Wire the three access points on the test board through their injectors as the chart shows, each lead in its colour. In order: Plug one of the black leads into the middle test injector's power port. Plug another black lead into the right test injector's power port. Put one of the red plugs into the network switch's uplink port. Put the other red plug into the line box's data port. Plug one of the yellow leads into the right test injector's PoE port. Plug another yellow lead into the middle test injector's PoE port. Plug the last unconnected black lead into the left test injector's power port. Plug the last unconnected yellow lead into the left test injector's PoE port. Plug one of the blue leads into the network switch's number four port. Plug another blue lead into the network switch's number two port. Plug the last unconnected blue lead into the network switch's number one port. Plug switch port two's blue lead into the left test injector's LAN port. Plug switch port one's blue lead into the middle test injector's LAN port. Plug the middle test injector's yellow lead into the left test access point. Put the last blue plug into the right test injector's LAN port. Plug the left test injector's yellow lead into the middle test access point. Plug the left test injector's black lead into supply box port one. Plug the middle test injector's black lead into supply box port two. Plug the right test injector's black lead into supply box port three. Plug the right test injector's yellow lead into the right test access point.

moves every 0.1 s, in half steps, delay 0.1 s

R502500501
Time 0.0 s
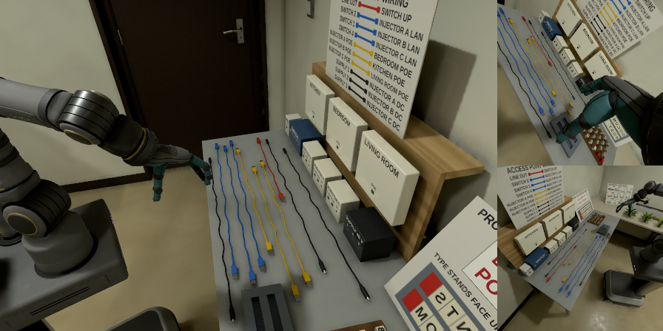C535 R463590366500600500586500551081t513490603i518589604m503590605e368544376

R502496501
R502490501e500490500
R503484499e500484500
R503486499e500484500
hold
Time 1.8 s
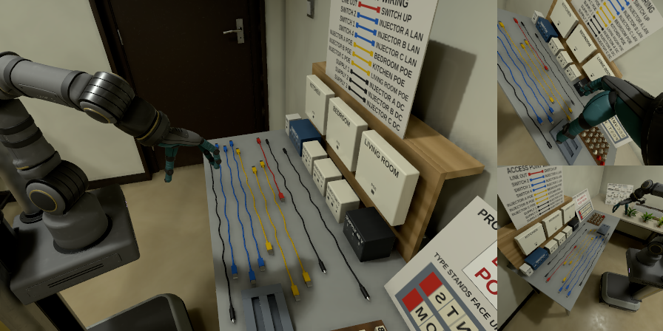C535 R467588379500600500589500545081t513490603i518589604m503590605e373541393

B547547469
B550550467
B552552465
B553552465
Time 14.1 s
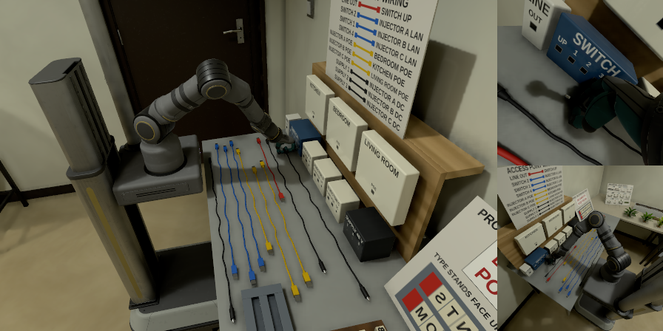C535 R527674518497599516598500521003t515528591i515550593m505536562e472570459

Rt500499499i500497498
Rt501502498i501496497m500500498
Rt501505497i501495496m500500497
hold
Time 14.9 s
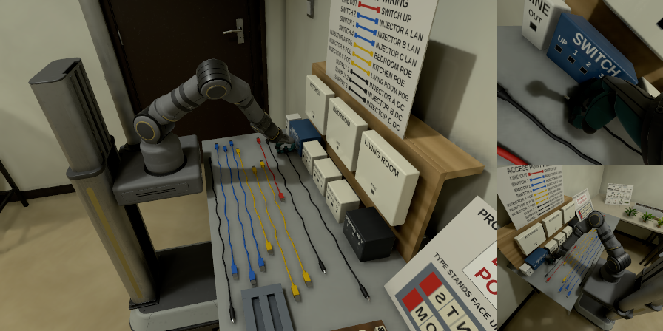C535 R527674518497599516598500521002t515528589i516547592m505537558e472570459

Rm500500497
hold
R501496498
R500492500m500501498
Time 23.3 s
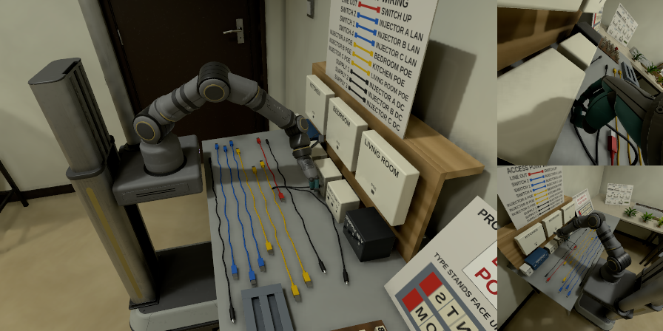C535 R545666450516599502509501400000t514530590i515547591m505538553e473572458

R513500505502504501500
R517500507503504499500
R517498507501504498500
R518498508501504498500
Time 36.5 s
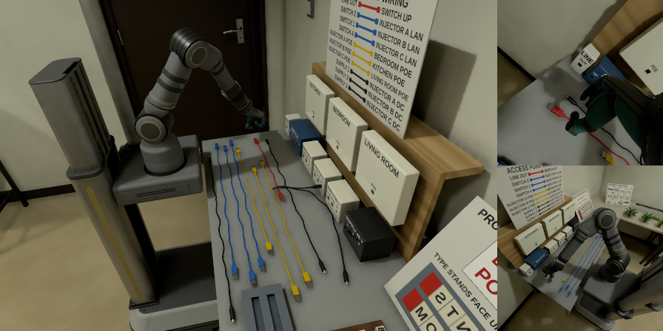C535 R498655539491599506598508518014t514521591i514557592m505536563e455553476

R539504497510500494500t500499500i500497500
R537504496508502493500i500497501
R532504495508502493500t501503500
R528504495507502495500t501504500
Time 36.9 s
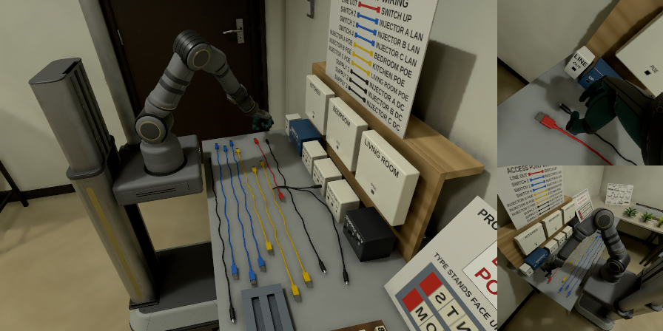C535 R505656539495599511598503518013t514520591i515555591m505537563e458554475

R523502497506500497500t500504500m500499500
R515500497t501510497i502490496m500499498
Rt500501500i500500501m500499500
Rt500503499i500497499
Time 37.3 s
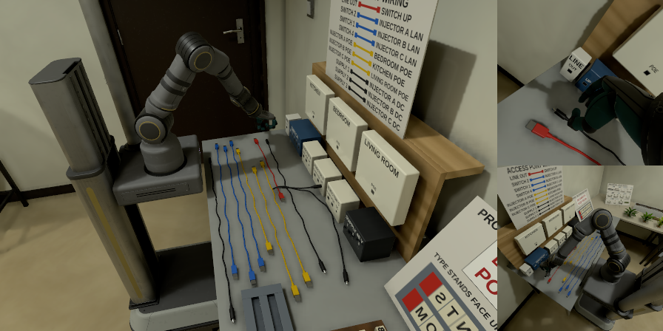C535 R509657538497599515598501518004t515527589i515550590m505536562e459555475

Rt500497502i499505502m500500501
Rt500499501
hold
Rt500499500
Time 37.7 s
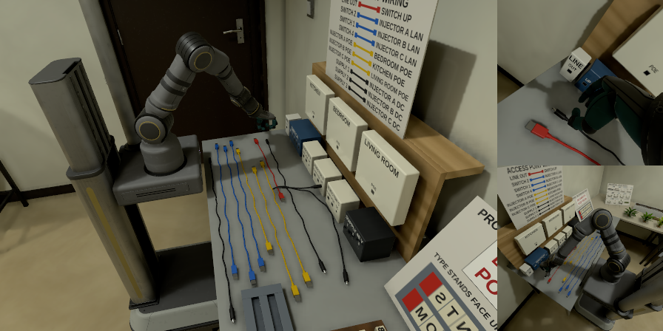C535 R509657538497599515598501518007t515525591i515554592m505536562e459555475

R500504500
R500510500
R500524500
R501538498501500498500
R501548498
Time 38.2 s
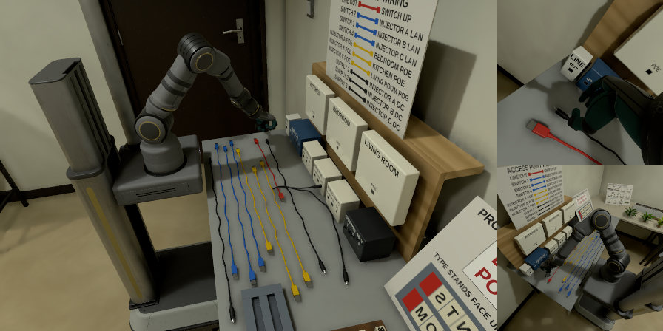C535 R509659538497599514598501518008t515525591i515554592m505536562e461556475

R500552500503500499500
R500546500
R500540500
R501532498
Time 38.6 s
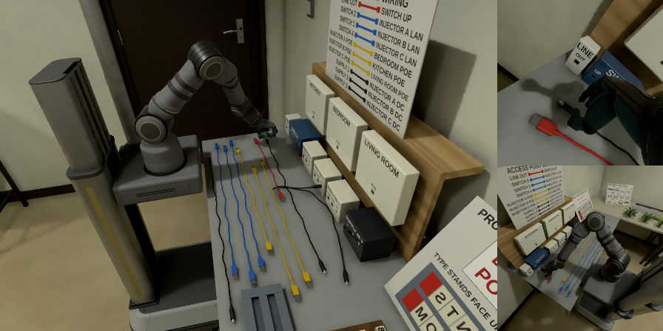C535 R509668539497599515598500518008t515525591i515554592m505536562e467563475

R501526498
R501516498
R501510498
hold
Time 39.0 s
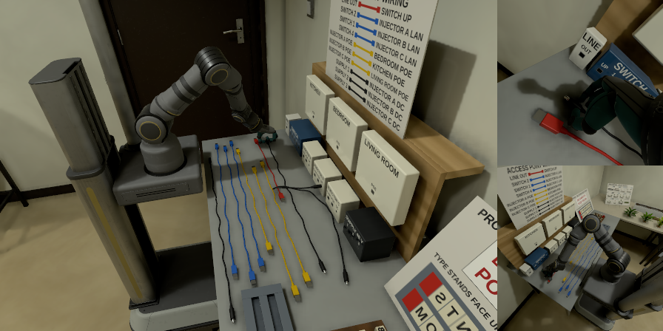C535 R509673538497599516598500518008t515525591i515554592m505536562e470567476

hold
hold
Rt500503500i500497500
Rt500505500i501495500
Ri501495500
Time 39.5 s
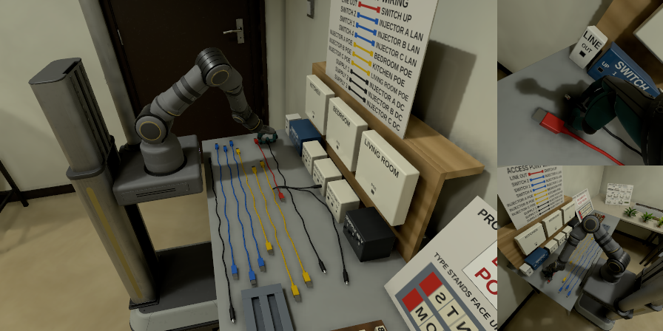C535 R509673538497599516598500518006t515526591i515553592m505536562e471567476

Ri501495500
Rt500498499i500499499
Rt500500499i500497498m500500499
Rt501503498i501495497m500500497
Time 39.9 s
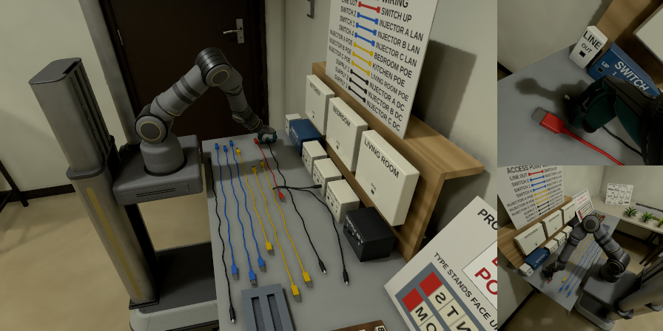C535 R509673538497599516598500518003t515527591i515549592m505536562e471567476

Rt501505497
Rt501506498i501495498m500500497
Ri501495498m500500497
hold
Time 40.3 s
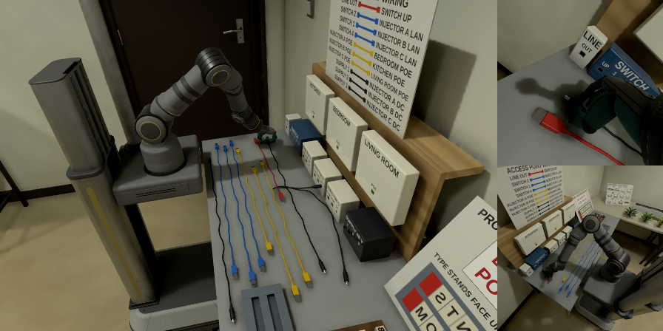C535 R509673538497599516598500518001t515528590i516548591m506536559e471567476

Rt500506498i500494498m500500497
Ri500494497
hold
Rm500500498
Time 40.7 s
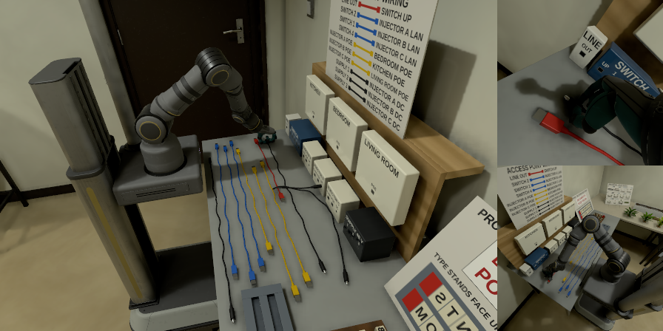C535 R509673538497599516598500518001t515529590i515548592m506536556e471567476

R500494500
R500488500
R500474500500502500500m500501499
R500460500500504500500
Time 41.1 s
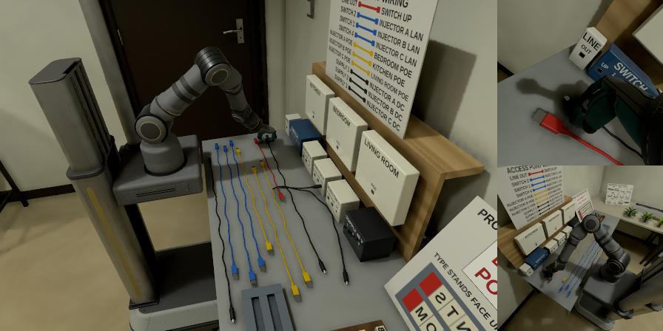C535 R509672539497599516598500518001t514529590i515548592m506536554e470567476

R499448502500504500500
R498442508500504500500
R496440519500504500500
R494440527500506500500
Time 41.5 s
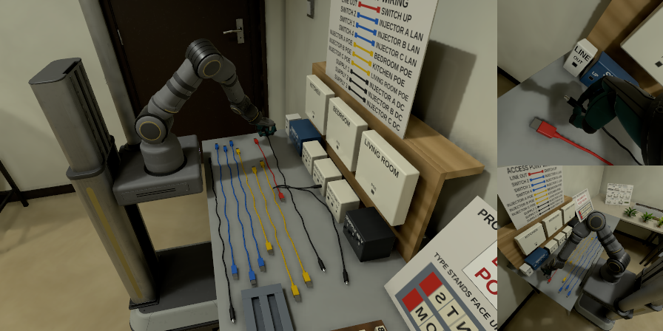C535 R509663539498599516599500515001t514529590i515548592m506537554e465561476

R497444521500508500500
R502452505500514500500
R512466470500520500500
R523478439500526500500
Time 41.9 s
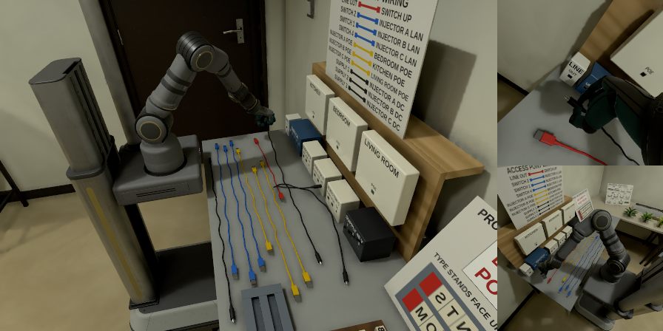C535 R509653542499599516600499509001t514529590i515548592m506537554e459556477

R535488409499532502500
R539494398499534502500e483486470
R540498392500534500500
R539500391500534500500
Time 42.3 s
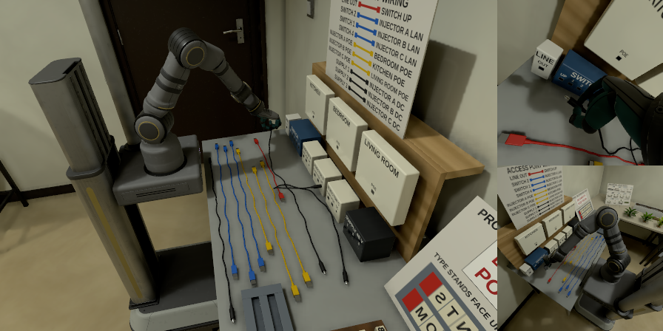C535 R514651527502599516599500489001t514529590i515548592m506537554e455552473

R537500390500536500500
R537500390500536500500
R535500389500536500500
R532500390498536499500
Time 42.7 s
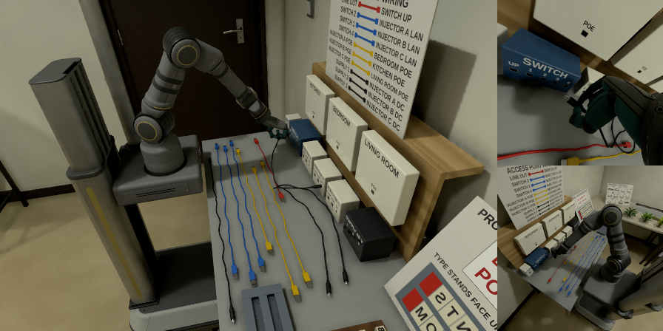C535 R521651507505599516595500468001t514529590i515548592m506537554e452550469

R531500389497536501500
R531500389499536502500
R529498388500536500500e501502473
R526498388500536500500e502504471
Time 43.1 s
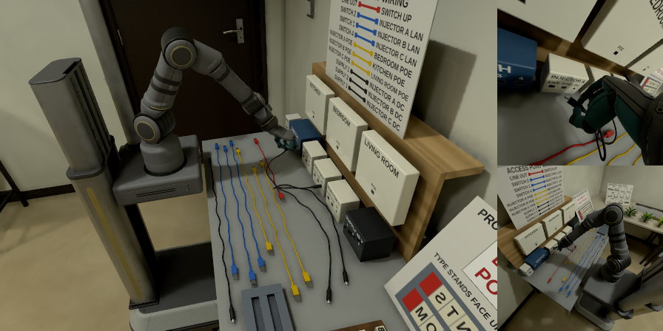C535 R526652487508599514585501447001t514529590i515548592m506537554e451550465

R524500387498536499500
R523500386500536500500
R522500388500536500500
R522498388500536500500
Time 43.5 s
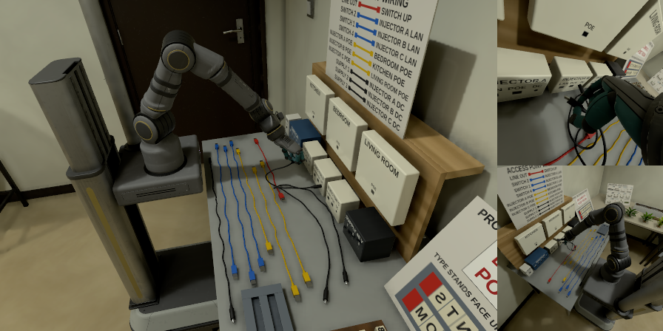C535 R531651466511599512571500429001t514529590i515548592m506537554e451551460

R520500387498534499500
R518500386498534499500
R518500386498534499500e513518464
R519502389500534500500
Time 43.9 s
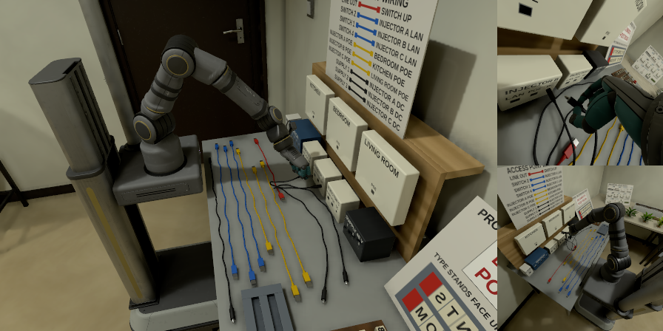C535 R534652445513599509554500416001t514529590i515548592m506537554e453553456

R520510392500532500500
R520518399500532500500
R520530415498530499500
R522540432498528499500
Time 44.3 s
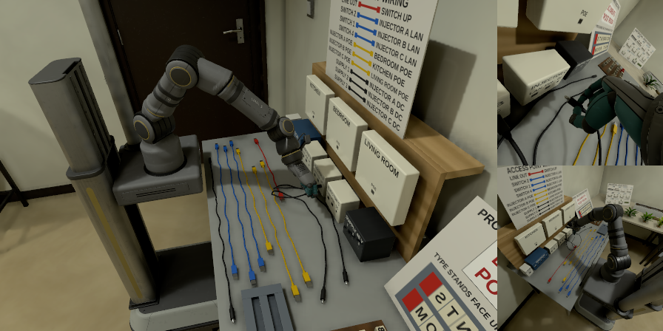C535 R537654426515599506535501406001t514529590i515548592m506537554e457558449

R525546459498522499500
R528546479500518500500
R528540495500512500500
R523534499500510500500
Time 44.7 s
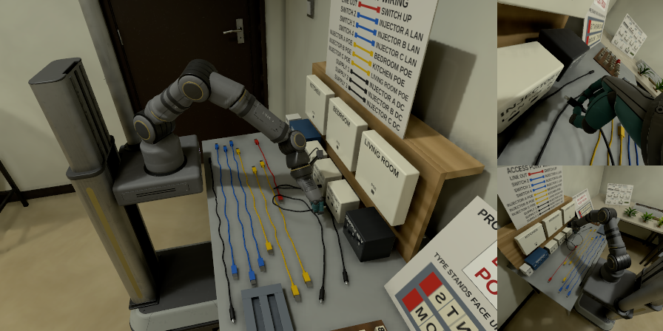C535 R542662418515599504522500402001t514529590i515548592m506537554e464566446

R517522503498506499500
R511514504
hold
hold
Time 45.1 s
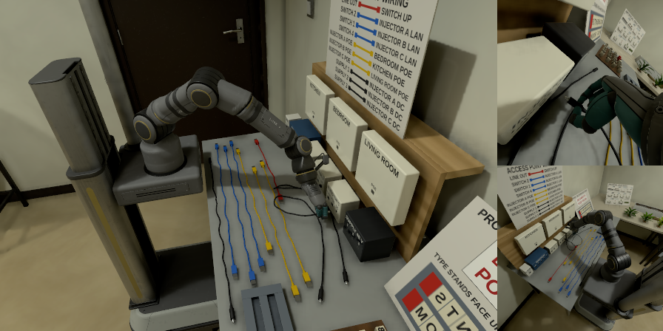C535 R545666419515599503518500402001t514529590i515548592m506537554e468571446

hold
hold
hold
hold
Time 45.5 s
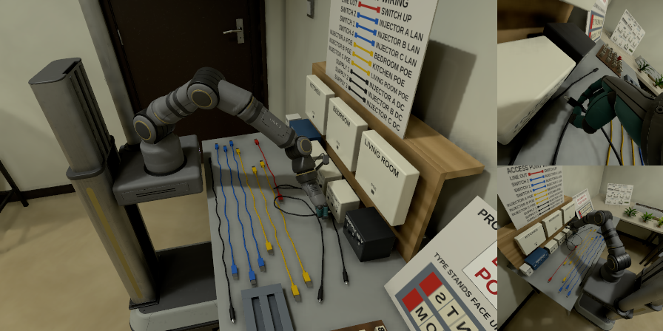C535 R545666419516599503518500402001t514529590i515548592m506537554e469572446

hold
hold
hold
R502500501500502500500
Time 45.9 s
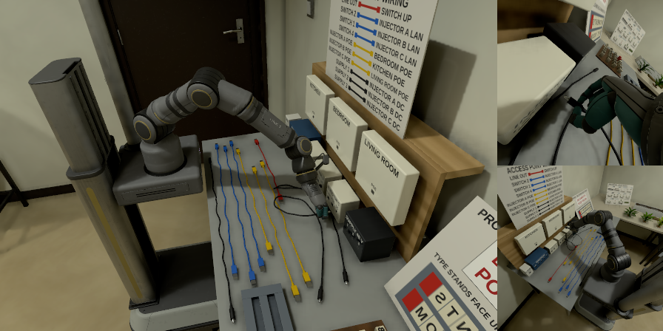C535 R545666419516599503518500402001t514529590i515548592m506537554e469572446

R504500500500504500500
R509500500500506500500
R510498499500506500500
R512498500500506500500
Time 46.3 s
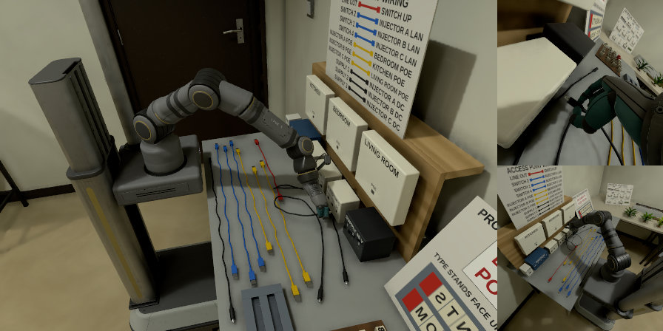C535 R546666419516599502516500401001t514529590i515548592m506537554e469572446

R511498501
R511500501
R511500501
R511500501
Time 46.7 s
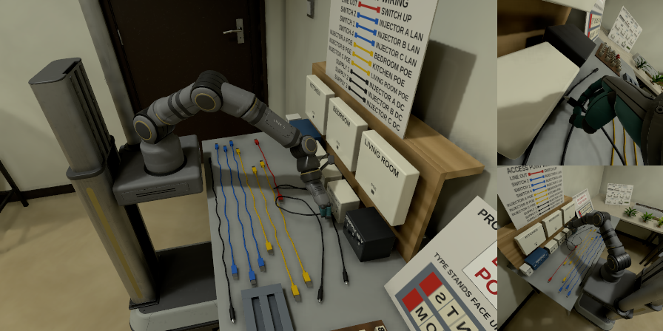C535 R548666419516599502514500401001t514529590i515548592m506537554e470574446

R510498503
R508498502
R506498501
R506500501
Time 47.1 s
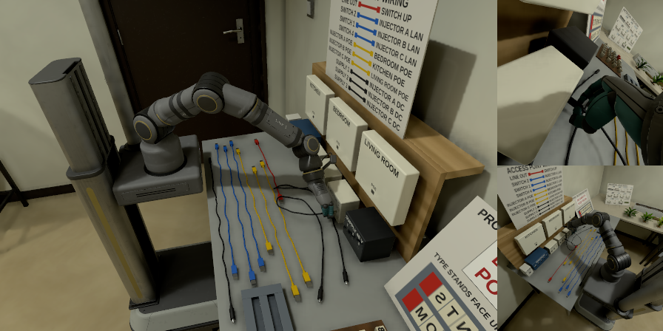C535 R549666419516599502514500401001t514529590i515548592m506537554e471575447

R508500502
R508500502t502506498m500501499
R500500500
hold
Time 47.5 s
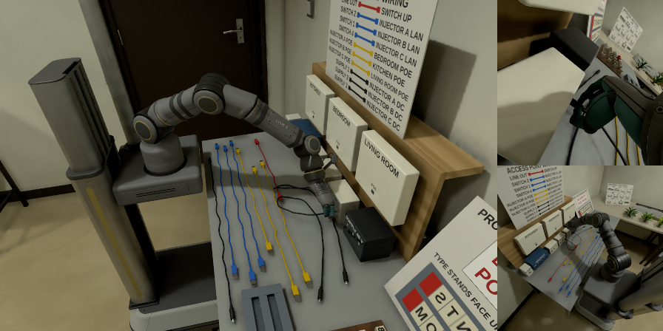C535 R550666419516599502514500401001t514529590i515548592m506538553e472576447

hold
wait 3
Ri502493496
Rt503513493i503487492m500499501
R502500501501502498500t504521487i505480485
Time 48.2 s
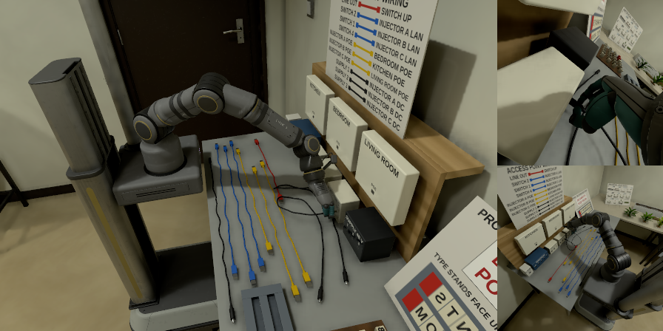C535 R550666419516599502514500401002t515529590i516548592m506538553e471576447

R501500503501504498500t504524484i505478482
R501500503502506501500
Rm500501499
R503500499500504500500
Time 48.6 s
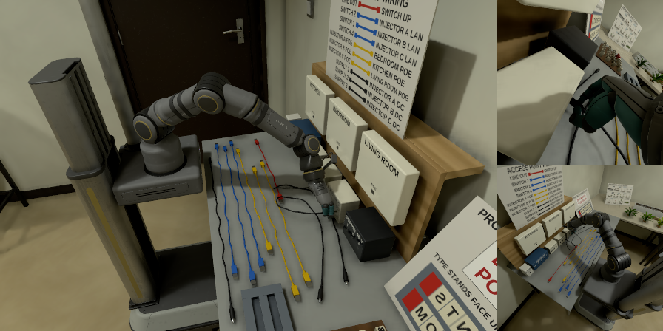C535 R549666420516599502511500401000t515529590i515547592m506537553e472576447

R504500500
R506500501500504500500
R510498503502504501500
R514498503502506501500
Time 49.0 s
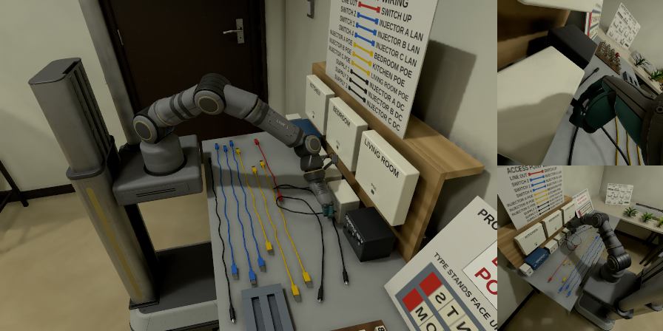C535 R550666420516599502509500400000t515530590i515547592m506538553e472576447

hold
hold
hold
R508500502
R510500503501502498500
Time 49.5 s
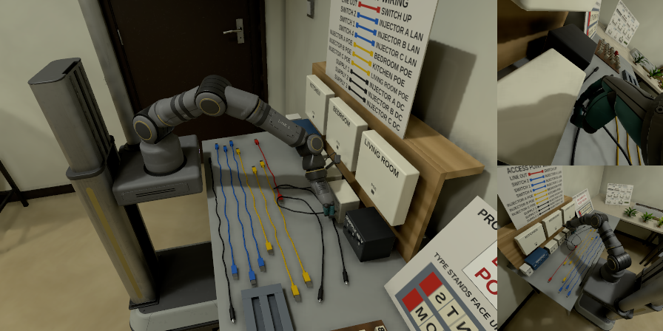C535 R550666420516599502507501400000t514530590i515547592m506538553e473578447

R512500502
R514498503500504500500
R516498504500504500500
R518498505500504500500
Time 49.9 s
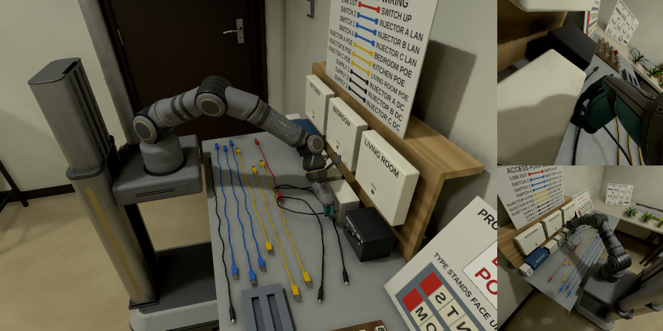C535 R551666420516599502505501400000t513530590i515547592m506538553e473578447

R519498506
R521498507501504498500
R518500508
R518498508500504500500
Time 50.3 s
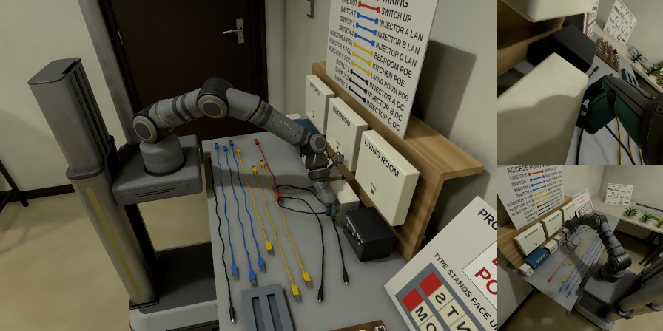C535 R552666420516599502503502400000t512530590i515548592m506538553e474580448

R520498509502502501500
R520498509502502501500
hold
hold
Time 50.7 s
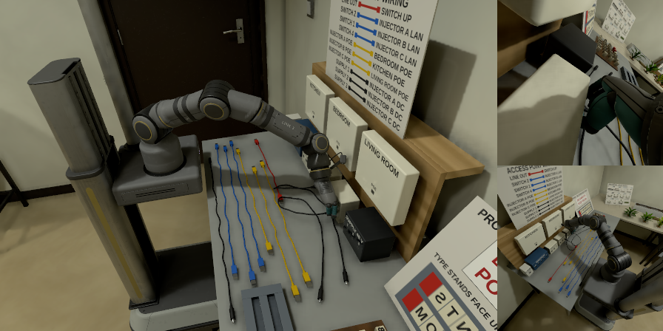C535 R553666420515599502500502400000t510531590i515548592m506538553e475581448

R511496509
R505498507
R500498504
R495498504
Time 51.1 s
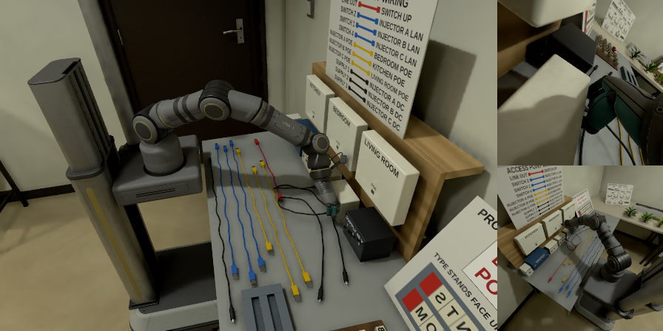C535 R553666420516599502500502400000t510531590i515548593m506538553e475581448

hold
hold
hold
R499498502
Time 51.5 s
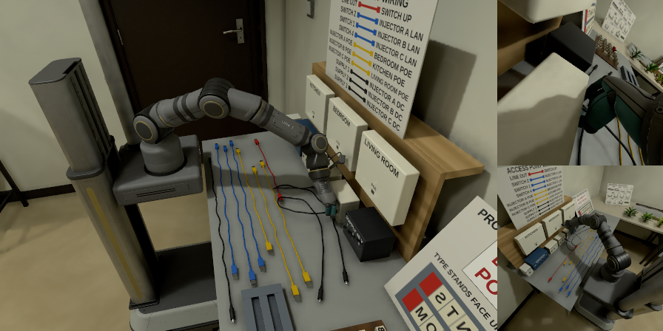C535 R552666420516599502500502400000t512531590i515548592m506538553e474580448

R498498499
R497498498t506522484i506477481
hold
hold
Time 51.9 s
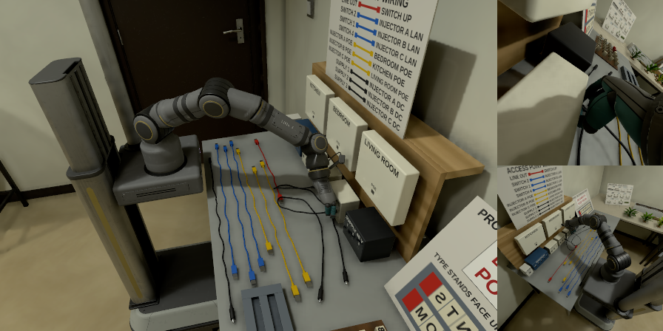C535 R552666420516599503500502400000t512530590i515547592m506538553e474580448

Rt504518488i504482486
Rt501507497i501493497
Rt500499500i500501500
Rt500499500
Rt500498500i500502500
Rt500498499i500502499
